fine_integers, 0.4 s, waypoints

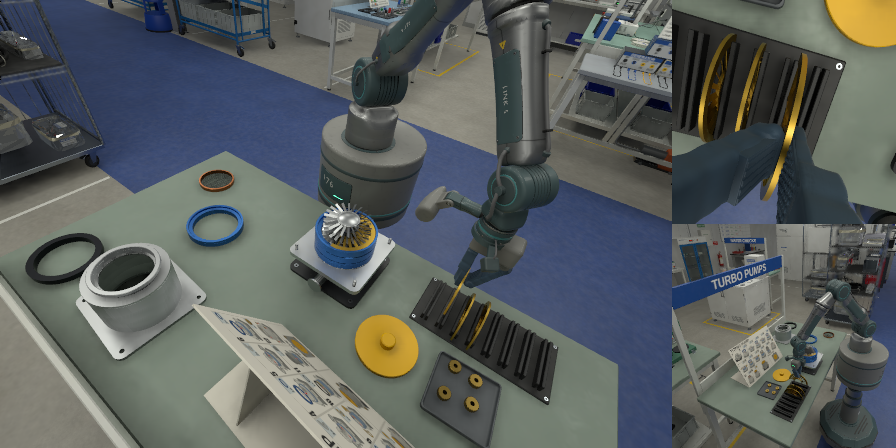R 231 490 127, 0 0 -100, 21 -98 0, 3. Base. Camera 740 572 647, -53 -49 -69, -74 66 10
23070,48988,12724,31207,3243,-82,290,0,0,0

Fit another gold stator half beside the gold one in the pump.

25207,42649,22070,31216,-4131,-2574,0,11,2,1
